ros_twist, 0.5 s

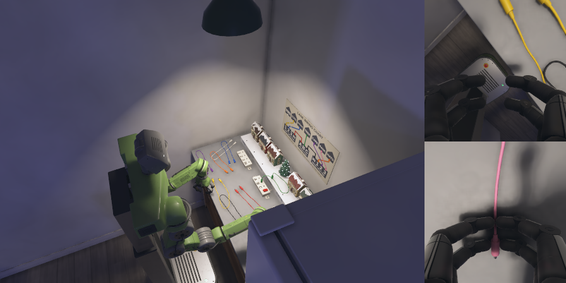R 481 -205 -3, 0 0 -100, -13 -99 0, 1, tips 18 -8 131, 18 9 130, -18 13 131, -18 -14 131. L 302 189 51, 0 0 -100, 77 -64 0, 25, tips 19 21 131, 18 -21 131, -18 -21 131, -18 21 131. Base. Camera 81 -814 1532, 20 67 -71, 93 -35 -7

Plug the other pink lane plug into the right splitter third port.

right_twist: {linear: {x: 0.000, y: 0.000, z: 0.000}, angular: {x: 0.00, y: 0.00, z: 0.00}}
right_gripper: {position: 0.000}
right_thumb: {thumb_x: 0.000, thumb_y: 0.015, thumb_z: -0.010}
right_index: {index_x: 0.000, index_y: -0.023, index_z: -0.015}
right_middle: {middle_x: 0.000, middle_y: -0.026, middle_z: -0.014}
right_ring: {ring_x: 0.000, ring_y: 0.026, ring_z: -0.014}
left_twist: {linear: {x: 0.000, y: 0.000, z: 0.000}, angular: {x: 0.00, y: 0.00, z: 0.00}}
left_gripper: {position: 0.025}
left_thumb: {thumb_x: 0.000, thumb_y: 0.000, thumb_z: 0.000}
left_index: {index_x: 0.000, index_y: 0.000, index_z: 0.000}
left_middle: {middle_x: 0.000, middle_y: 0.000, middle_z: 0.000}
left_ring: {ring_x: 0.000, ring_y: 0.000, ring_z: 0.000}
cmd_vel: {linear: {x: 0.000, y: 0.000}, angular: {z: 0.000}}
